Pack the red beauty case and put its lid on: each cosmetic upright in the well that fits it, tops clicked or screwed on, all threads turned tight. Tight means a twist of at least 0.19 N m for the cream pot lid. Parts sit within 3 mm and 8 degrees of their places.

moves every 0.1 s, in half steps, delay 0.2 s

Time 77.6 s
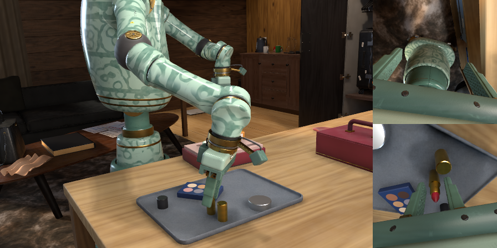C514 R504587437476597510462500408033e465505472 L531569608500600500503500400110e516513679

R500502500499500499467
hold
hold
hold
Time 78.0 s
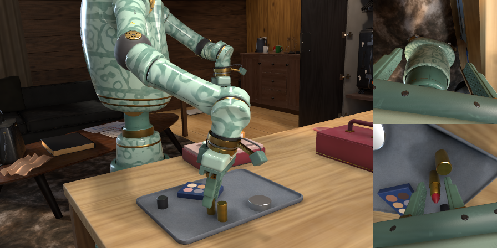C514 R504587438477597510462500408033e465505472 L531569608500600500503500400110e516513679

R501500501
R501484513
R499468533e463470482
R499466562
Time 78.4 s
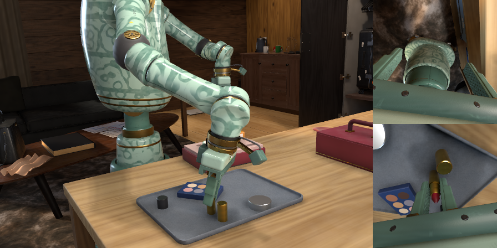C514 R504587438477597510462500408018e464504472 L531569608500600500503500400110e516513679

R498472585501498501500
R498474598
R498476600
R498476603e481468490
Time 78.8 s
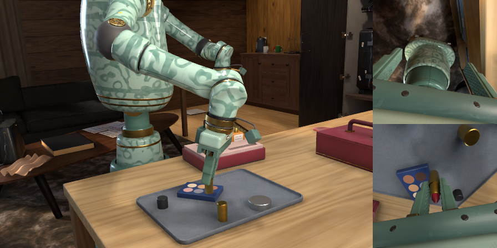C514 R504579452477597508463499407018e455497468 L530569608500600500503500400110e516513679

R497476602e486478493
R498476600
R498476600
R498476600
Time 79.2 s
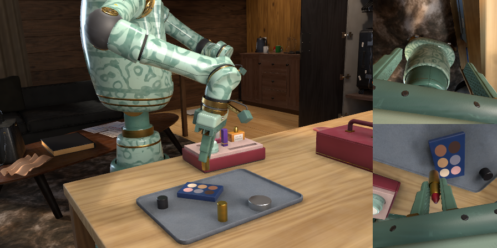C514 R503573475476597508462499407018e451491466 L530569608500600500503500400110e516513679

R497476602e523480493
R498474600e530486495
R498476600e531502499
R499476602e529526506
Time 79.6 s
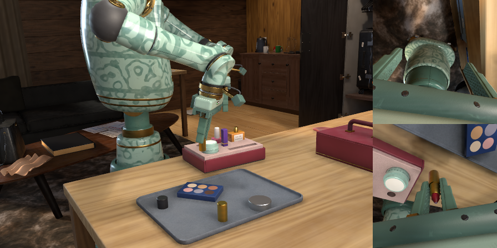C514 R502567496476597508463499407018e454487464 L531569608500600500503500400110e516513679

R499476602e527550516
R498484600e532564525
R497498593e535570533
R500530564
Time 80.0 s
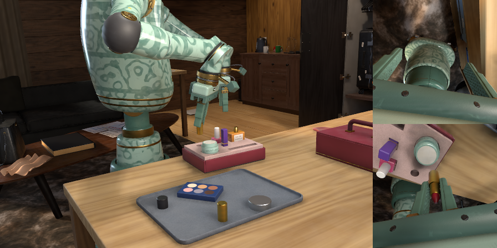C514 R502562518476597509462499407018e460494466 L531569608500600500503500400110e516513679

R500560530501498499500
R499560511
R499542501
R500520500
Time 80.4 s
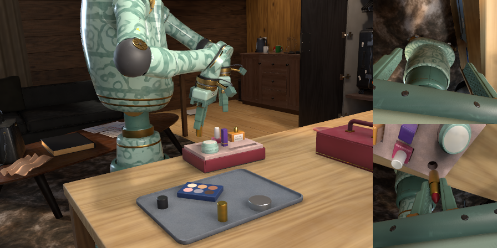C514 R501569530476597509463500407018e464509474 L531569608500600500503500400110e516513679

R500508500
hold
hold
hold
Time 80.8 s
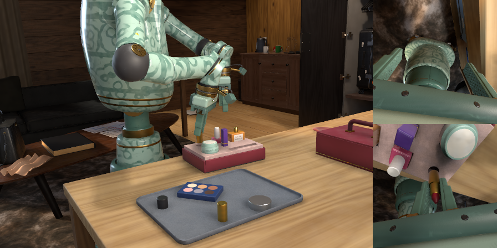C514 R501573530476597509463500407018e462512476 L531569608500600500503500400110e516513679

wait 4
R499504501
R499508501500502503500
R497512500
R499514499500500500500
R500516500
R500518500
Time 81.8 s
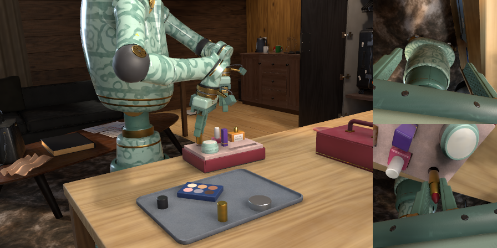C514 R501574530475596509463499407018e462512476 L531569608500600500503500400110e516513679

R500512500
hold
hold
R500514500e494506505
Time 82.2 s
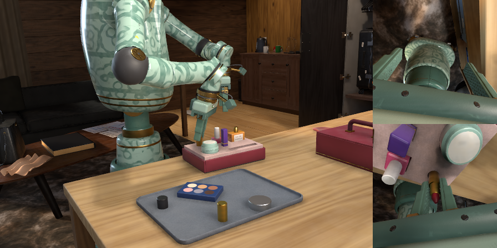C514 R501577530476597509463500407018e462514477 L531569608500600500503500400110e516513679

R500524500
R500522500
R500516500
hold
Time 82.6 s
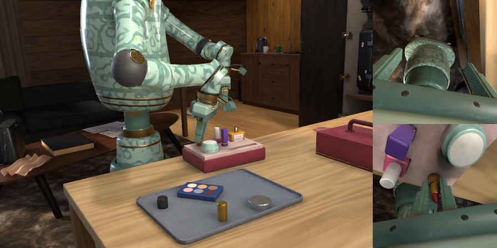C514 R501580530475596509463500407018e460516479 L531569608500600500503500400110e516513679

hold
R499504499500500500517
hold
hold
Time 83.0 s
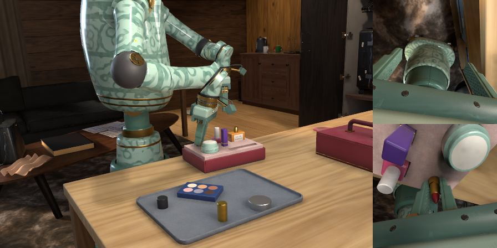C514 R501581530476597509463500407018e460516480 L530569608500600500503500400110e516513679

hold
R500498500
R500470500
R499444496500498500500
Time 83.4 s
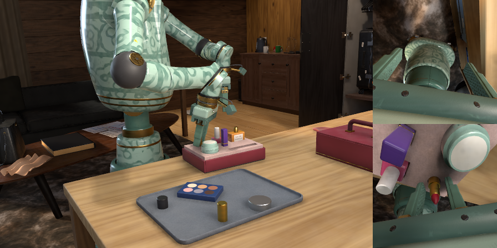C514 R501581530475596509463500407035e460516480 L531569608500600500503500400110e516513679

R500440470500488500500
R502450439500478500500e504432456
R504474417500470500500e491430460
R506498404500464500500e486438469
